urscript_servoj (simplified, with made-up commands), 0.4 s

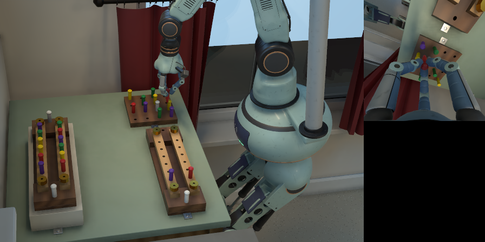R joints 15 4 135 3 32 -10, 294 -83 115, 0 -1 -100, 99 -12 0, 7, tips 0 -12 146, 11 6 146, -9 5 146. Torso joints 242. Base. Camera 659 1476 1155, -21 -78 -59, -97 22 5
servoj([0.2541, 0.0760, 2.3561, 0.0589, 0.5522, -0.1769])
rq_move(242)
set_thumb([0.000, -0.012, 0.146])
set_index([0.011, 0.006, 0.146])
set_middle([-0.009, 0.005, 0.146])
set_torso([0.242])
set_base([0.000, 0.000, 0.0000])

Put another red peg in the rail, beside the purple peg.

servoj([-0.0512, 0.0832, 2.3241, -0.0171, 0.5718, 0.2395])
rq_move(255)
set_thumb([0.000, -0.001, 0.140])
set_index([-0.003, -0.002, 0.137])
set_middle([0.006, -0.003, 0.137])
